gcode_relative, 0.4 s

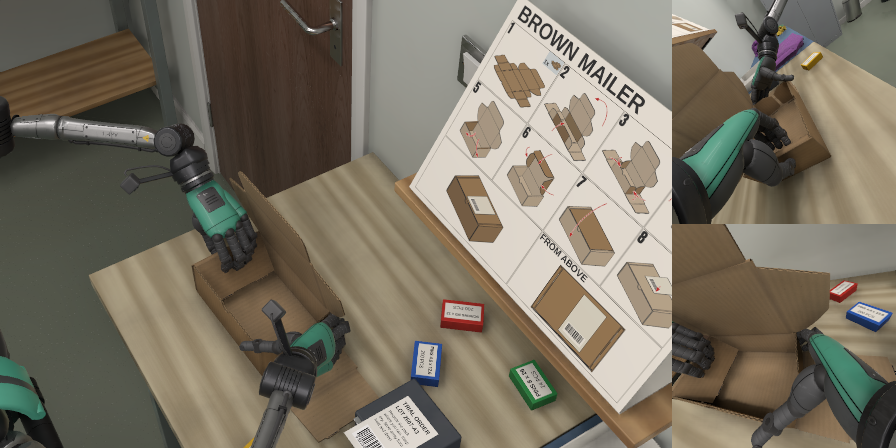R 536 -100 850, -10 77 -63, 99 0 -16, 96, tips 22 -34 110, 20 127 110, 4 126 112, -12 121 113, -28 117 92. L 511 81 860, 2 -20 -98, -11 97 -20, 21, tips 15 -27 123, 21 -61 123, 4 -65 123, -12 -68 122, -28 -70 110. Base. Camera 153 -888 2083, 34 57 -74, 85 -52 -1

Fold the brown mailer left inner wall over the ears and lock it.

T1 M100 (ring) -0.2 0.2 0.9
T2 G91 G1 X-1.2 Y3.2 Z-15.7 A2.6 B0.3 C-0.1 S0.0
T2 M100 (thumb) 1.1 -5.7 -2.4
T2 M100 (index) -0.8 7.3 -1.9
T2 M100 (middle) 0.0 6.1 -0.2
T2 M100 (ring) 0.0 7.7 0.0
T2 M100 (little) -0.1 6.8 0.0
